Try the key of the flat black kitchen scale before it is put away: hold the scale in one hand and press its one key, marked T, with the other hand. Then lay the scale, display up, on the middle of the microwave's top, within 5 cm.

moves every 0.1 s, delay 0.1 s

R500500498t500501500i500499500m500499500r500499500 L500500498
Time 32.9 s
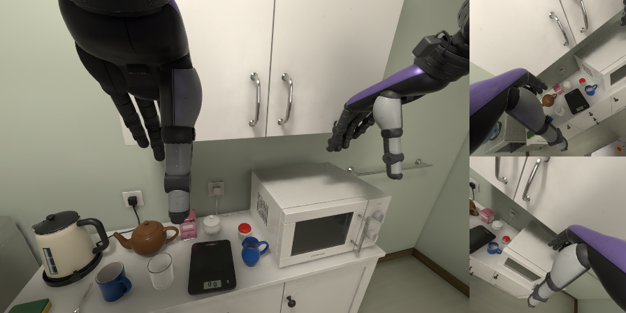C522 R590550372500600500477500597168t526482716i537682718m507683719r478684713l451681680e696538299 L476539323500600500524500403168t526519716i537318718m507317719r478316713l451319680e366472270 E486521

R499500493t500509501i500491501m500491500r500491500l500494504
R498502484t500512501i500486501m500488500r500488500l500491505
R497502478t500515501i500487500m500488500r500488500l500494503
R497502476t500513500i500489500m500488500r500488500l501496502
R497502483t500513500i500488500m500488500r500488500l501494503
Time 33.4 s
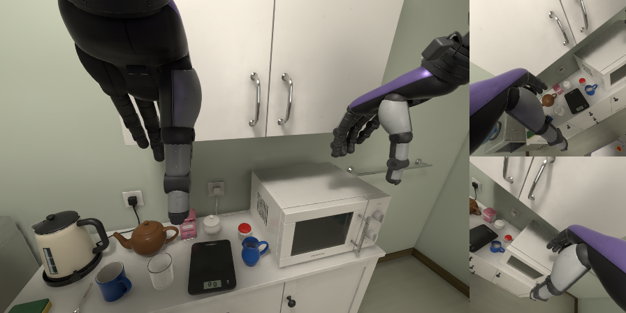C521 R589551366500600501477499597144t526497718i537666719m507670719r478670713l451672684e697539297 L476539323500600500524500403168t526519716i537318718m507317719r478316713l451319680e365472271 E486521

R498501492t500512500i500488500m500488500r500488500l500495502
Rt500513500i500488500m500488500r500488500l500494503
Rt500512500i500488500m500488500r500488500l500494502
Rt500510500i500488500m500488500r500488500l500489504
Rt500509500i500488500m500488500r500488500l500483503
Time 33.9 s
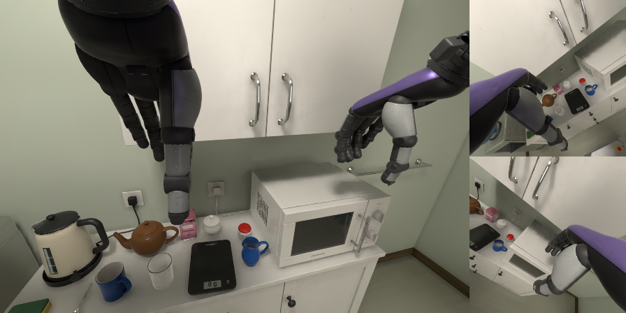C522 R588552363500600500477500597104t526517718i537646719m507649719r478649713l452662689e698539296 L476539323500600500524500403168t526519716i537318718m507317719r478316713l451319680e365472270 E486521

Rt500509500i500488500m500488500r500488500l500482502
R500498497t500509500i500488500m500488500r500488500l500488500
Rt500509500i500488500m500488500r500488500l500489500
Rt500509500i500488500m500488500r500488500l500488500
Rt500509500i500488500m500488500r500488500l500488500
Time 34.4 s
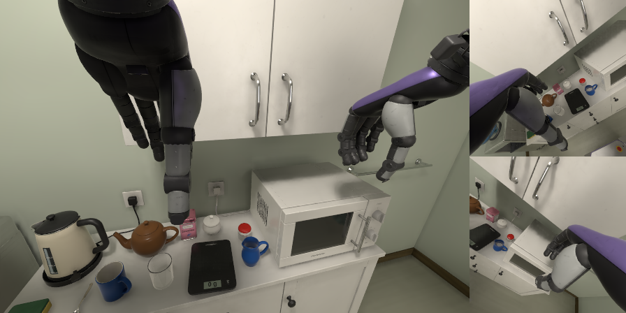C522 R588551362500600500477500597070t526531718i537626719m507629719r478630713l452638691e697539296 L476539323500600500524500403168t526519716i537318718m507317719r478316713l451319680e365472270 E486521

Rt500509500i500488500m500488500r500488500l500489500
Rt500510500i500488500m500488500r500488500l500488500
Rt500510500i500487500m500488500r500488500l500488500 Lt502497500i501493497m500514501r500508501l499508505
Rt500511500i500493500m500488500r500488500l500488500 Lt502496501i503494498m499515502r498515503l496513507
Rt500511500i500494500m500495500r500495500l500487500 Lt502492501i504494498m498515501r495516503l496513507
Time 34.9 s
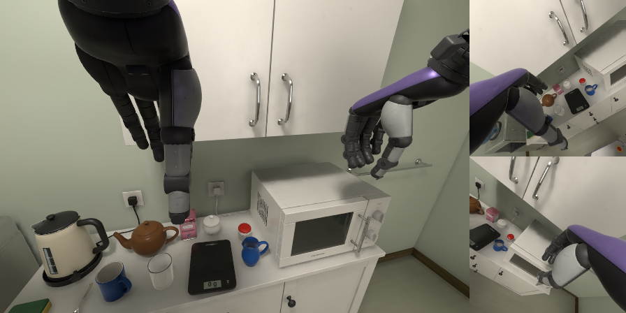C522 R588552362500600500477500597035t527546718i537606720m507610719r478610713l452618691e697539296 L476539323500600500524500403168t528516717i537316718m507325720r478321713l450324683e365472270 E486521

Rt500511500i500497500m500495500r500495500l500494500 Lt502486502i503494498m497515500r494516502l496513506
Rt500501500m500499500l500495500 Lt502487501i502494497m500515499r495516502l497514505
Rt500508498i500494498m500494499 Lt502485500i501494497m501515499r498516501l497514505
Rt500505500i500499500m500498500 Lt502486500m501515499r500515500l498514504
Rt500504500i500501500 Lt501488499i500493497m501515498r501515500l498514503
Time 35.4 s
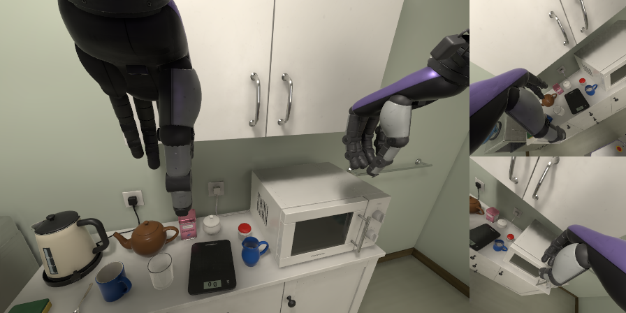C522 R588552362500600500477500597015t527559717i537600719m507602719r478603713l451607691e697539296 L476539323500600500524500403139t531496718i541313716m506350720r471348717l444347692e365472270 E486521

Rt500499500i500502500 Lt501493500m501515498r502515499l499514503
Rt500501500i500501500 Lm501514497r502515499l499514502
Li501494497m500514496r502515498l500514502
Li501494497m500514496r502514497l501514501
Lm500514496r502514497l503513500
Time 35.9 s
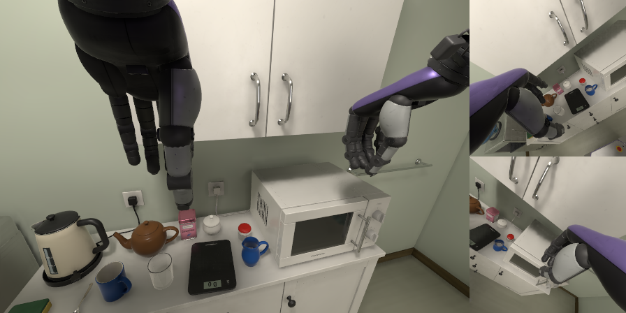C522 R588552362500600500476500597014t527562717i537602719m507602719r478603713l451607691e697539296 L476539323500600500524500403119t532487718i541311716m507374715r474373715l442371697e365472270 E486521

Li500494497m501513495r502514496l504513500
Lm501513495r502514496l505512499
L501498498m501513494r502514495l505512499
L501498497i501493498m500512494r502513495l505512498
Li501493497m500512493r502513494l505512498
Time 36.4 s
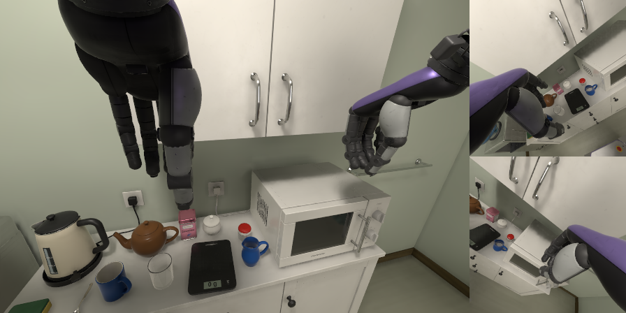C522 R588552362500600500476500597014t527562717i537602719m507602719r478603713l451607691e697539296 L476539323500600500524500403108t532487718i541312716m508394708r477394709l448390696e366472270 E486521

Li501494498m500512493r502513494l505512497
Li501494497m501511493r501512493l505512497
Li500494497m501511492r501512493l505511496
R500497498 L500497498i500494497m501511492r501512493l504508497
R500493498e495496511 L500493498i500494497m500510491r502511492l503505497e497508513
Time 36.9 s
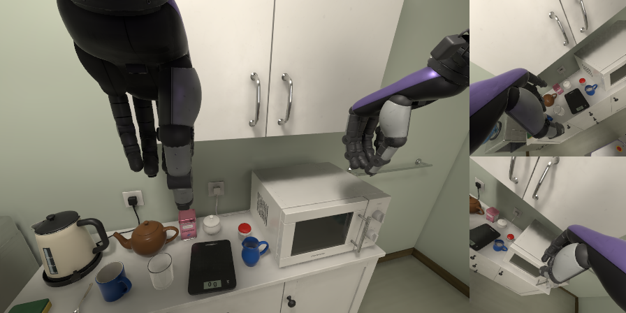C522 R588551362500600500476500597014t527562717i537602719m507602719r478603713l451607691e697539296 L476539322500600500524500403101t532487718i541305713m509415694r480417697l457412691e366472270 E486521

R500488498e494494513 L501488498i501494497m500510491r502511492l502504498e497507517
R500484498e493490513 L501484498i501494497m499509491r502511492l502503498e498502517
R500480498e493486514 L501482498m500509491r501510491l502503498e498498516
R500476498e492483514 L501477498i500494497m501508490r501510491l502503498e498495515
R500473498e491481515 L501474498i500494497m501508490r501509491l502502498e499494513
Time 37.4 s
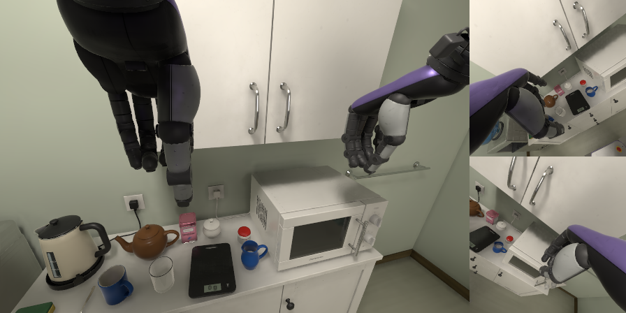C522 R588551363500600500476500597014t527562717i537602719m507602719r478603713l451607691e696541299 L476538323500600500524500403095t532487718i542301712m508430681r482433685l459418687e365476275 E486521

R500475499e491482515 L500476499i500494497m501508490r501507491l502502498e498494512
R500476499e492482514 L501477499i501494497m501506491l502502498e498493511
R500478498e493483512 L501478499i501494497m500503493r501503494l502502498e498493510
R500480498e493484511 L501480498i501494497m500501496r501502495l502502498e497494510
R500481498e494485511 L500482498i500494497r500502495l502502498e497494510
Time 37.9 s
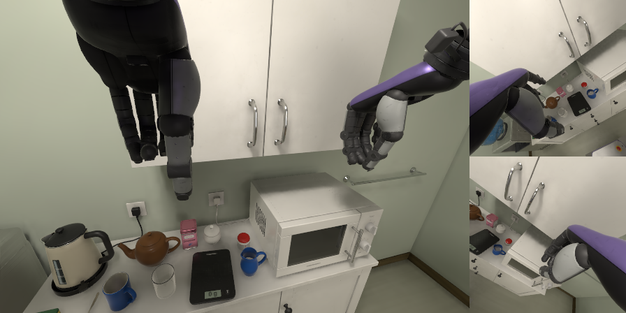C522 R587549365500600500476500597014t527562717i537602719m507602719r478603713l451607691e694543304 L476536325500600500524500403095t532487718i543292707m510441664r484444672l461423684e366479279 E486521

R500480499e494484511 L500480498t500501500i500494497r500501495l502502498e497492509
R500479499e494483510 L501480498t500502500i500494496r500501495l502502498e497492509
R500478498e493483511 L501478498t499502500i501494496r500500496l502502497e497492509
R500479498e493484511 L501479498t499502500r500500496e497493510
R500480498e494484511 L500480499r500500496l503502497e497493509
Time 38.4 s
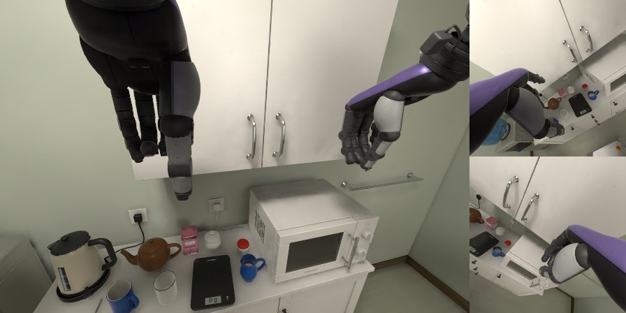C522 R587549366500600500476500597014t527562717i537602719m507602719r478603713l451607691e693545307 L476536326500600500524500403099t532488718i543285703m510441664r484445664l462426680e366482282 E486521

R500481498e493485511 L500481499t500502500i500494496r500500495l503502497e497493509
R500479498e493484512 L500479499r500500495l503502497e497493509
R500479499e493484512 L501479498i500494496l503502497e497493509
R500480498e493484512 L501481498i501495496l503502497e497493509
R500479498e493484512 L501481498i501495496l503502497e497493509
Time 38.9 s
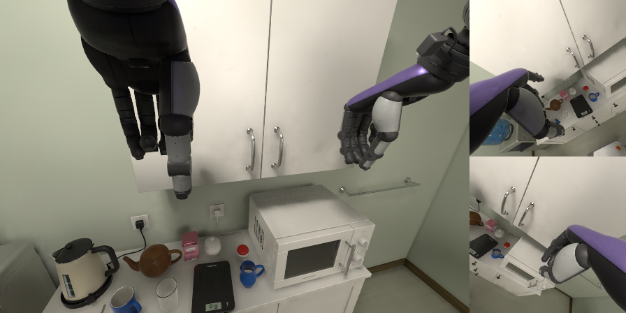C522 R587550367500600500477500597014t527562717i537602719m507602719r478603713l451607691e692547309 L475537327500600500524500403105t531490718i543278698m510441664r484445657l463429676e366484284 E486521

R500479499e492484512 L501479498i501495496l503502496e497493510
R500477499e492484513 L501478498l503502496e497493510
R500478498e492484513 L500479498i500494496l503502496e497493509
R501479498e492485513 L500480498l504503496e497493509
R501479498e492486513 L501479498i500495496l504502496e497494510
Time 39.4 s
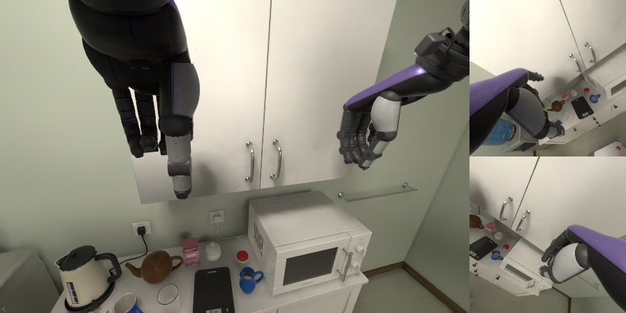C522 R587550368500600500476500597014t527562717i537602719m507602719r478603713l451607691e691548311 L475537328500600500524500403107t531490718i544274695m510441664r484445656l463432671e366486286 E486521

R500479498e491486514 L501479499i501495495l504502496e498494511
R500479499e491486514 L501480499i501495495l504501496e497494511
R500482499e492487513 L501481498i501495495l504502496e497495512
R500485498e493489512 L501485498i501492493l504502496e497497512
R500489497e491494513 L501490498i501492492l504502496e497503512
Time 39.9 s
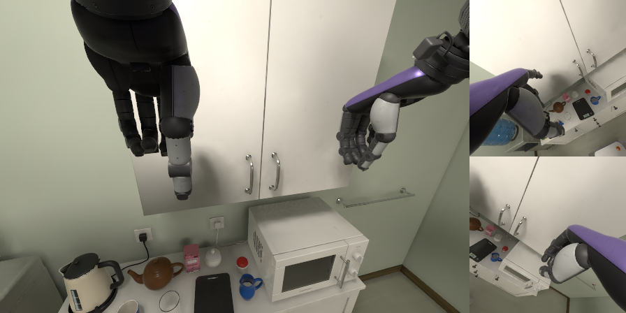C522 R587551368500600500477500597014t527562717i537602719m507602719r478603713l451607691e690551313 L475538328500600500524500403111t531490718i545266688m510441664r484445656l464435666e367489289 E486521

R500494498e490501515 L501495498i501493492l504502496e497510511
Re490505514 Li501493492l504502496e497513509
Li501490490l504501496
Li501491491l504501496
Ll504501496
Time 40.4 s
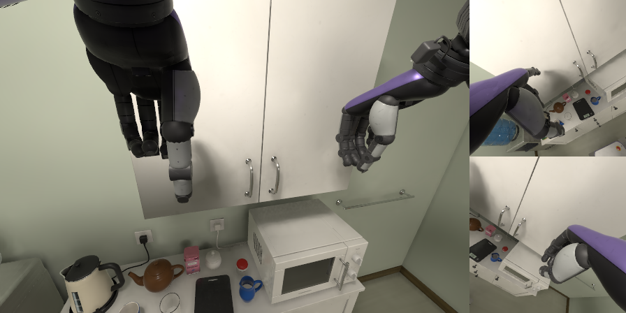C522 R587552368500600500477500597014t527562717i537602719m507602719r478603713l451607691e689552314 L475539328500600500524500403118t531490718i547252673m510441664r484445656l465437662e367490291 E486521

Ll504502496
L500505498499502500500l504501496e490509502
L500514498498505499500l504501496e482509497
L500528497496509497500l504501496e472511492
L499541496494513495500l504501496e464524497
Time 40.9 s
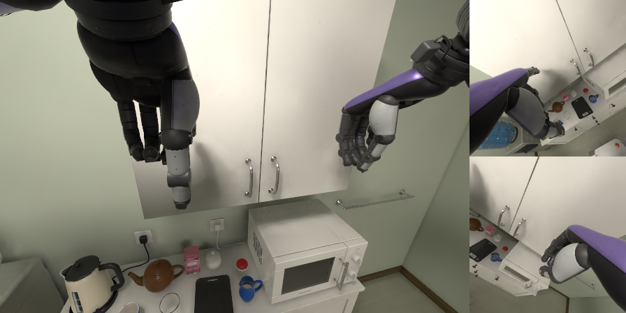C522 R586552368500600500476500597014t527562717i537602719m507602719r478603713l451607691e689552314 L475542328500600498520499402120t531490718i547249670m510441664r484445656l465438658e365490290 E486521

L497549497494515494500l504501496e460545508
L497552498494516493500l504501495e460560515
L496553498493516493500e460566514
L496553497494516492500l504501495e460569509
L495553497495515491500l504501495
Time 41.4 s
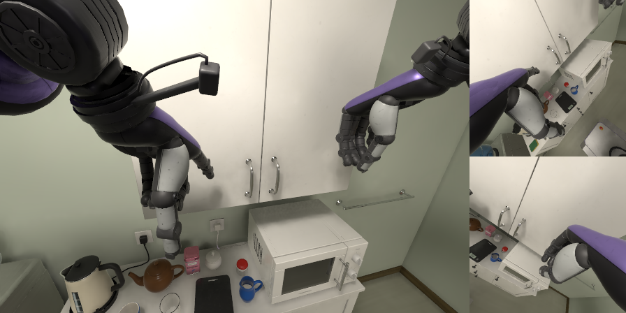C522 R587552368500600500476500597014t527562717i537602719m507602719r478603713l451607691e690552314 L474571327505599484488485402120t531490718i547249670m510441664r484446655l464439654e348508292 E486521

L493553497495515491500
L490553499496515490500l505501495
L489553500498515489500l505501495e459575483
L487553500499514488500l504501495e460573475
L485552500501513487500e460572467
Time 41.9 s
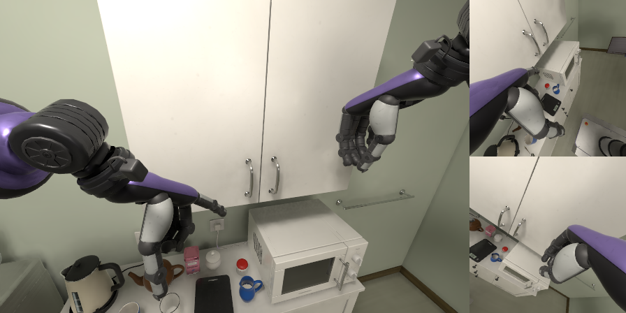C522 R587552368500600500476500597014t527562717i537602719m507602719r478603713l451607691e689552314 L470600326514596474456483412120t531490718i547249670m510441664r484446656l465441648e329542290 E486521

L483552500503511486500
L481552501504510486500
L481552500505508485500e468557449
L482551500507506485500e471547446
L483550498509504485500e476543446
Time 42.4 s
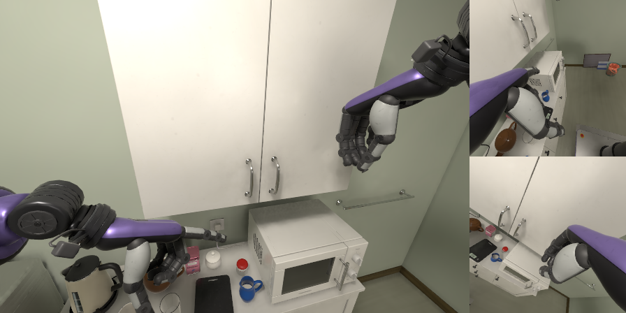C522 R587552368500600500476500597014t527562717i537602719m507602719r478603713l451607691e690552314 L462627328530592475434502425120t531490718i547249670m510441664r484445657l466441646e311574269 E486521

L485551496511501486500e481540447
L489553494512497488500
L495554492513494490500e491533457
L501550490512492493500e496525470
L505538490509492497500e501524482
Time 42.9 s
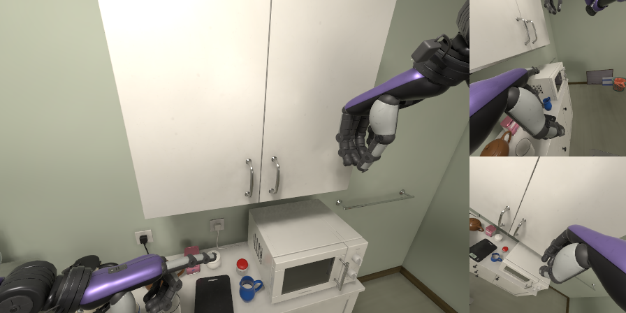C522 R587552368500600500476500597014t527562717i537602719m507602719r478603713l451607691e690552314 L458655328550586495437532429120t531491718i547249669m510441664r484445657l466441646e301593241 E486521

L507527491507493499500e505525490
L508524492506494501500e508529493
L509525492505493501500e510533493
L512524493504492502500e514537495
L513523494504492503500e517538498
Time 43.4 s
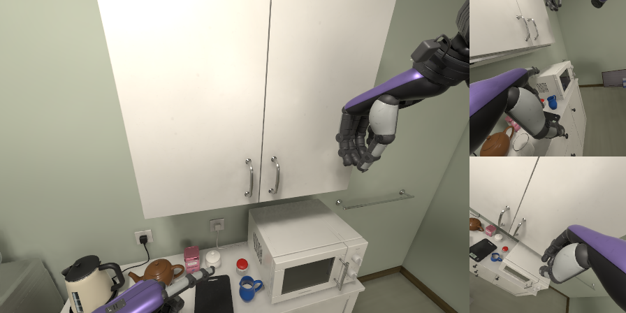C522 R587552368500600500476501597014t527562717i537602719m507602719r478603713l451607691e689552315 L461669326551585512448542426120t531491718i547249669m510441664r484445657l466441646e302608229 E486521

L514522495504492504500e518536501
L516525497503490505500e524540505
L520527500502487508500e535551511
L523528504500486510500e544555521
L522525508497486512500e549549533
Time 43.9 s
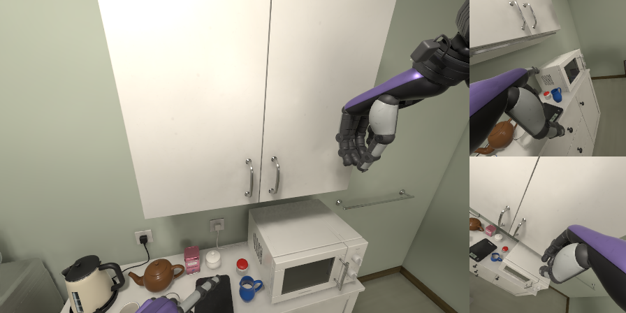C521 R587552368501600500476501597014t527562717i537602719m507602719r478603713l451607691e689552315 L469683326539589524459540418120t531491718i547249669m510441664r484445657l466441645e314631226 E486521

L519520514494487513500e550538545
L515516518492488513500e550527554
L513513521490490513500e548516560
L510510524489491513500e547507562
L508507526488492512500e545500562
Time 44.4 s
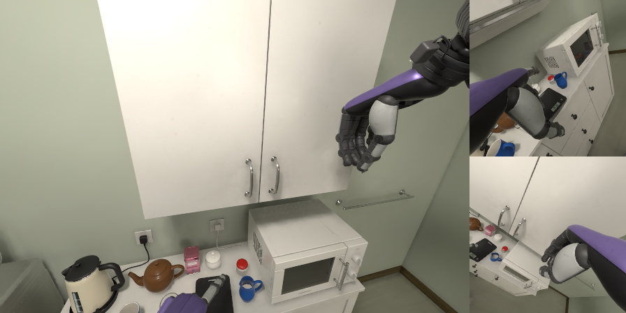C522 R587552368501600500477500597014t527562717i537602719m507602719r478603713l451607691e689552315 L475693334517597518473522406120t531491718i547249669m510441664r484445657l466441645e339652246 E486521

L505505529487493511500
L503502531486494511500
L501500533486494510500
L500500533486494509500
L498500534486494509500
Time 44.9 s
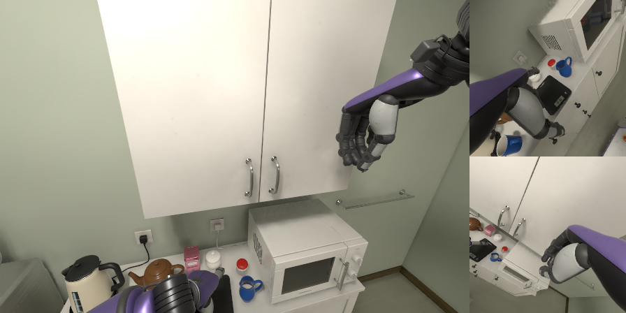C522 R587552368501600500477500597014t527562717i537602719m507602719r478603713l451607691e689551315 L475697350496599489486488402120t531491718i547249669m510441664r484445657l466441645e363649274 E486521

L497500533487495508500e534478539
R500499498 L497500530490496506500e527475535
L498499523493496505500e517475529
L498498514497497503500e508479521
L499498507501499501500e501487511
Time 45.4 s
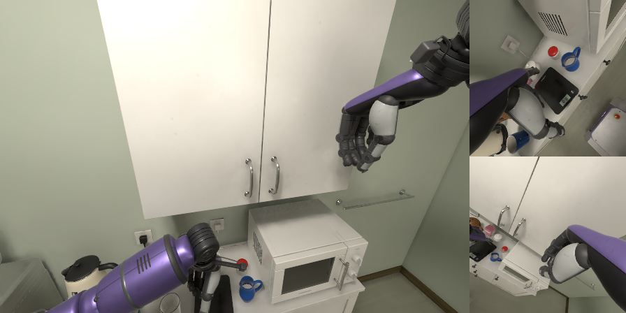C522 R587552368501600500477500597014t527562717i537602719m507602719r478603713l451607691e689552314 L473698364485591462497461408120t531491718i547249669m510441664r484445657l466441645e380638294 E486521

L499499502e498495503
hold
hold
hold
hold
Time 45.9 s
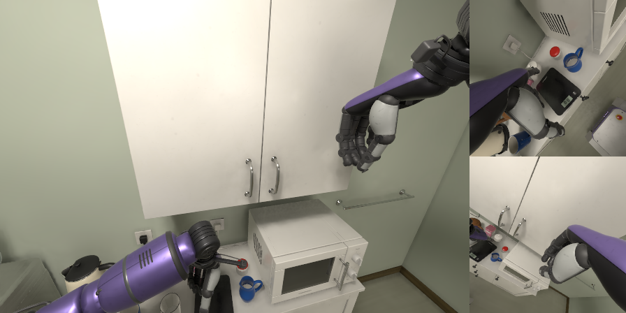C522 R587552368500600500477500597014t527562717i537602719m507602719r478603713l451607691e689552314 L473698366485592463498463407120t531491718i547249669m510441664r484445657l466441645e380634297 E486521

L499504501500499500500
L496510504500498500500
L493517507500498500500
L492520508500498500500
L491521508501497500500
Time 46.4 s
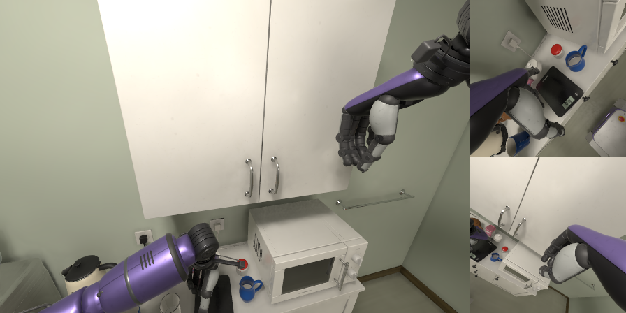C522 R587552368500600500477500597014t527562717i537602719m507602719r478603713l451607691e689552314 L471703368486592462500462407120t531491718i547249669m510441664r484445657l466441645e380636296 E486521

L491521509501497499500
L491521509502497499500
L492521508502497500500
L493520507502497500500
L494520506e502502499
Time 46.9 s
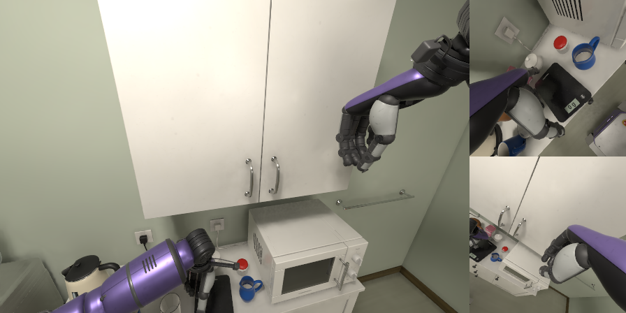C522 R587552368501600500477500597014t527562717i537602719m507602719r478603713l451607691e689552314 L466715374488591461505461408120t531491718i547249669m510441664r484445657l466441645e380639294 E486521

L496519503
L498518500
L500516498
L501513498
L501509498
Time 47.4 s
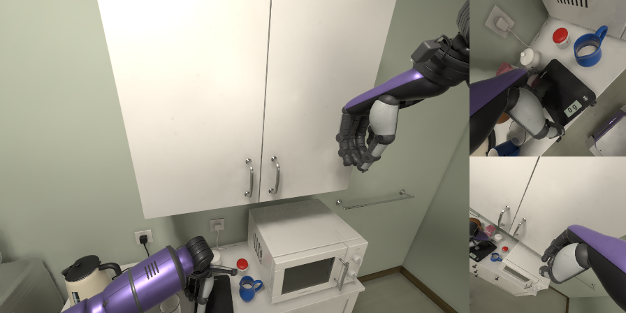C522 R587552368500600500477500597014t527562717i537602719m507602719r478603713l451607691e689552314 L465725375488591461506462408120t531491718i547249669m510441664r484445657l466441645e381641292 E486521

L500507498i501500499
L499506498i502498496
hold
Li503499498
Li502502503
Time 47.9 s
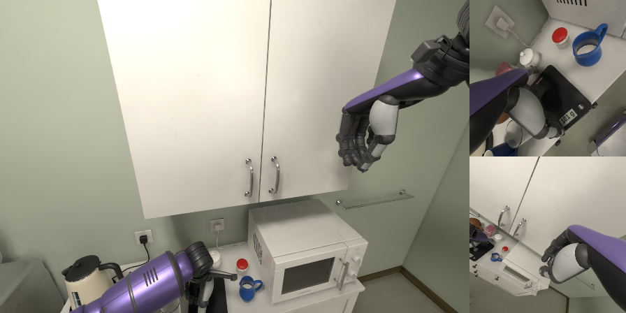C521 R587552368500600500477500597014t527562717i537602719m507602719r478603713l451607691e689552314 L465728376489593464505465407121t531491718i547247666m510441664r484445657l466441645e380643290 E486521

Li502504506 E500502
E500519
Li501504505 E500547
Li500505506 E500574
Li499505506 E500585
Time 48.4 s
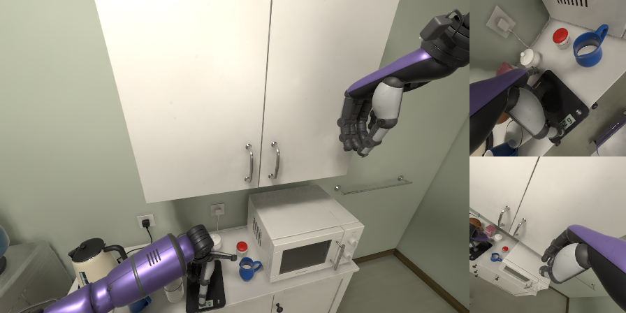C528 R587549368500600500477500597014t527562717i537602719m507602719r478603713l451607691e689549315 L465725376489593465506465406120t531491718i548248669m510441664r484445657l466441645e380640290 E486527

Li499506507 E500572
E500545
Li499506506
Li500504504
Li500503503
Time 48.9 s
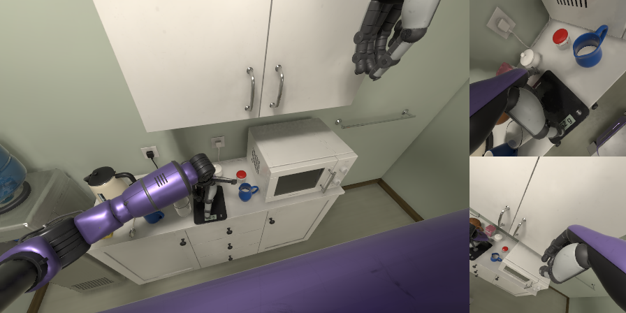C545 R586542370500600500477500597014t527562717i537602719m507602719r478603713l451607691e689542316 L465718378489593465505466406119t531491718i546250671m510441664r484445657l466441645e380633292 E486544

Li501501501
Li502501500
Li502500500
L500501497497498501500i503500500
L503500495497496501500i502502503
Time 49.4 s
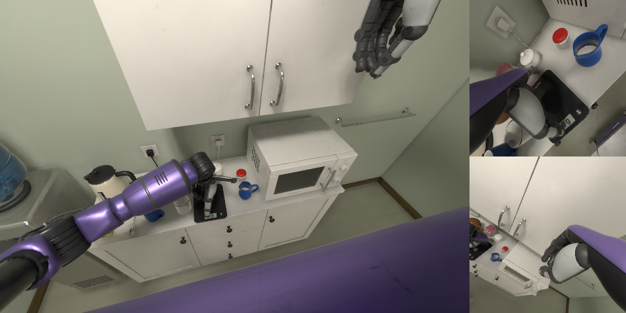C545 R587542370500600500477500597014t527562717i537602719m507602719r478603713l451607691e689542316 L465718378489593465506465406120t531491718i547249669m510441664r484445657l466441645e380633292 E486544

L505500493497494500500i501503504
L508498490497491500500i498504505
L508498488497490501500i496504505
L508499486497492501500i494503504
L507500486497495501500i494501501
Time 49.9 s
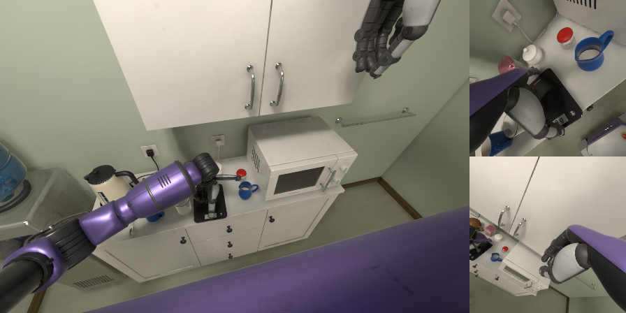C545 R587542370500600500477500597014t527562717i537602719m507602719r478603713l451607691e689542316 L469717374495593463519465409119t531491718i546251672m510441664r484445657l466441645e383636291 E486544

L505501485i497499499
L503502485i501498497e504499502
L503501482i506499498e502499501
L504500480i510501500
L505500479i510505505
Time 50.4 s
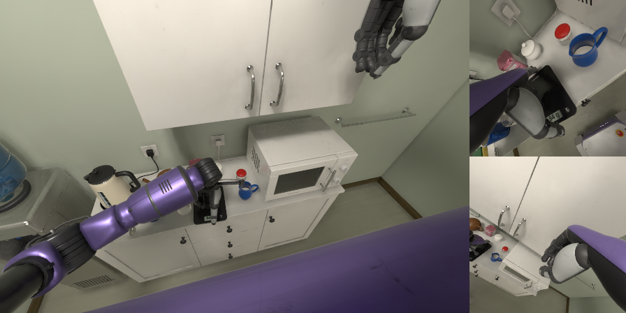C545 R587542370500600500476500597014t527562717i537602719m507602719r478603713l451607691e689542316 L471717366496592462522464409121t531491718i547245665m510441664r484445657l466441645e383638289 E486544

L506500479i506509510
L506501479i499508509
L505501481i491506507
L503501485i489503505
L501500491i489503505
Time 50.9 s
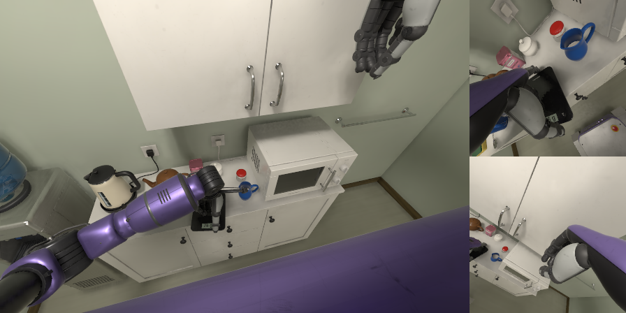C545 R587542370500600500476500597014t527562717i537602719m507602719r478603713l451607691e689542316 L474717357496593463522465409119t531491718i549250669m510441664r484445657l466441645e382641285 E486544

L499495496i490504505
L499490500i494503504
L499484502i501501501
L500479501499500500500i508498497e502489512
L501475499i507497496
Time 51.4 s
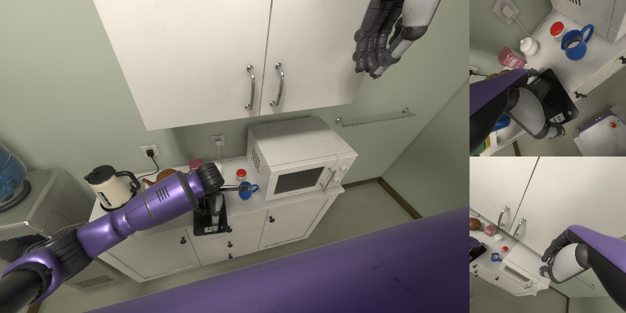C545 R587542370500600500477500597014t527562717i537602719m507602719r478603713l451607691e689542316 L473712356495592461522463410118t531491718i541252673m510441664r484445657l466441645e382640286 E486544

L500473497e500487513
L501472496e497481518
L501477496e496478519
L501487498i501500500e500485513
hold
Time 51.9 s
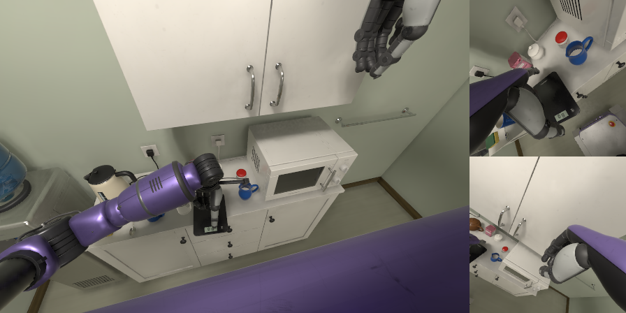C545 R586542370500600500477500597014t527562717i537602719m507602719r478603713l451607691e689542316 L474699355495593462522464409120t531491718i546249670m510441664r484445657l466441645e378633292 E486544

hold
hold
hold
L496498496503501499500t495471499i497514515m499486523r498487521l499489516
L491497492507502498500t495463499i490584549m497442555r494437555l486437546
